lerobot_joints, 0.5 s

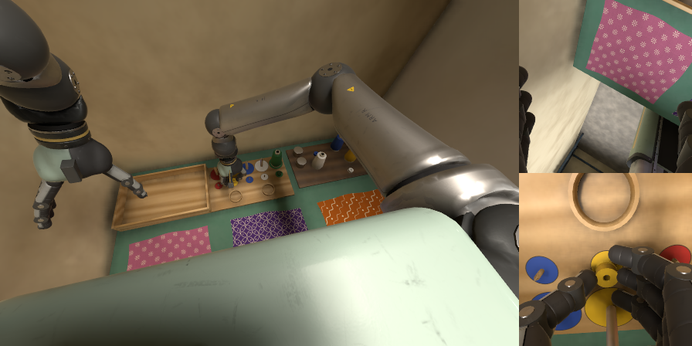R joints 86 5 -111 87 -68 -3 82, 476 22 842, 0 0 -100, 0 100 0, 16, tips 0 -16 145, 23 12 145, 0 17 147, -23 12 145. L joints 152 33 -137 135 -77 47 -88, 314 289 1148, -31 29 -91, 25 -89 -37, 126, tips 0 76 145, 23 -74 147, 0 -74 147, -23 -74 147. Torso joints 778. Base. Head -12 60. Camera 118 -13 1490, 49 -10 -87, -21 -98 0
{"right_j1.pos": 85.7, "right_j2.pos": 4.7, "right_j3.pos": -111.0, "right_j4.pos": 86.6, "right_j5.pos": -68.3, "right_j6.pos": -3.2, "right_j7.pos": 82.1, "right_grip.pos": 13, "right_thumb_x.pos": 0.0, "right_thumb_y.pos": -16.5, "right_thumb_z.pos": 144.8, "right_index_x.pos": 23.0, "right_index_y.pos": 11.9, "right_index_z.pos": 145.3, "right_middle_x.pos": 0.0, "right_middle_y.pos": 17.4, "right_middle_z.pos": 147.1, "right_ring_x.pos": -23.0, "right_ring_y.pos": 11.6, "right_ring_z.pos": 145.4, "left_j1.pos": 152.3, "left_j2.pos": 33.1, "left_j3.pos": -137.5, "left_j4.pos": 134.5, "left_j5.pos": -76.8, "left_j6.pos": 47.1, "left_j7.pos": -87.7, "left_grip.pos": 100, "left_thumb_x.pos": 0.0, "left_thumb_y.pos": 75.7, "left_thumb_z.pos": 144.9, "left_index_x.pos": 23.0, "left_index_y.pos": -74.0, "left_index_z.pos": 146.6, "left_middle_x.pos": 0.0, "left_middle_y.pos": -74.0, "left_middle_z.pos": 146.6, "left_ring_x.pos": -23.0, "left_ring_y.pos": -74.0, "left_ring_z.pos": 146.6, "t1.pos": 778.2, "forward.pos": 0.0, "left.pos": 0.0, "turn_left.pos": 0.0, "pan.pos": -12.0, "tilt.pos": 59.9}

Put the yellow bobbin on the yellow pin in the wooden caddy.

{"right_j1.pos": 84.9, "right_j2.pos": 4.6, "right_j3.pos": -111.4, "right_j4.pos": 85.9, "right_j5.pos": -67.7, "right_j6.pos": -3.7, "right_j7.pos": 81.7, "right_grip.pos": 1, "right_thumb_x.pos": 0.0, "right_thumb_y.pos": -10.5, "right_thumb_z.pos": 142.8, "right_index_x.pos": 23.0, "right_index_y.pos": 10.9, "right_index_z.pos": 145.3, "right_middle_x.pos": 0.0, "right_middle_y.pos": 9.4, "right_middle_z.pos": 144.6, "right_ring_x.pos": -23.0, "right_ring_y.pos": 10.6, "right_ring_z.pos": 145.4, "left_j1.pos": 152.3, "left_j2.pos": 33.1, "left_j3.pos": -137.5, "left_j4.pos": 134.5, "left_j5.pos": -76.8, "left_j6.pos": 47.1, "left_j7.pos": -87.7, "left_grip.pos": 100, "left_thumb_x.pos": 0.0, "left_thumb_y.pos": 75.7, "left_thumb_z.pos": 144.9, "left_index_x.pos": 23.0, "left_index_y.pos": -74.0, "left_index_z.pos": 146.6, "left_middle_x.pos": 0.0, "left_middle_y.pos": -74.0, "left_middle_z.pos": 146.6, "left_ring_x.pos": -23.0, "left_ring_y.pos": -74.0, "left_ring_z.pos": 146.6, "t1.pos": 778.2, "forward.pos": 0.0, "left.pos": 0.0, "turn_left.pos": 0.0, "pan.pos": -11.9, "tilt.pos": 59.9}
